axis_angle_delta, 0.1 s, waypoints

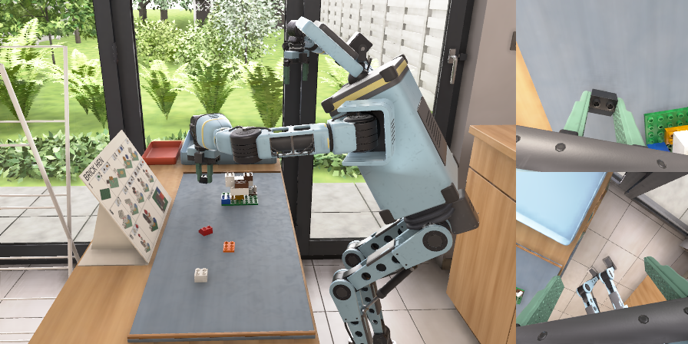R 459 -320 1110, 0 0 -100, -38 -93 0, 110. L 641 186 812, 0 0 -100, -100 -4 0, 31. Base. Camera -136 1547 1446, 36 -86 -36, -92 -38 0

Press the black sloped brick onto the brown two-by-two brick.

right position: 0.0 0.1 0.0; rotation: 0.47 -0.33 0.82 0.7
left position: -4.1 0.4 4.5; rotation: -0.03 -0.01 -1.00 14.5; gripper: 2.2
base: 0.0 0.0 0.0
